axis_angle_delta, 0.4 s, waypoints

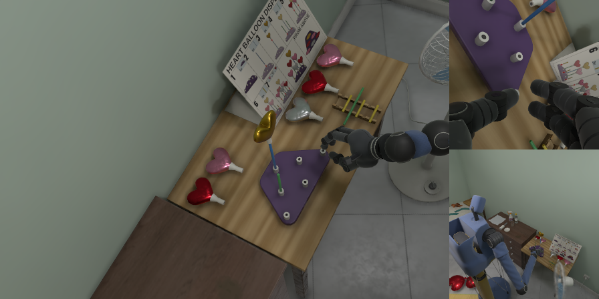R 706 -369 125, 69 1 -72, 64 -48 60, 13, tips 0 -19 176, 15 17 178, -15 17 178. Base. Camera 434 237 1526, 35 -29 -89, -83 -54 -16

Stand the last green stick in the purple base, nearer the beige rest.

position: 0.9 -12.2 -3.2; rotation: -0.51 0.60 0.61 26.4; gripper: 1.3; thumb: 0.0 0.1 0.0; index: 0.0 0.0 0.0; middle: 0.0 0.0 0.0
base: 0.0 0.0 0.0
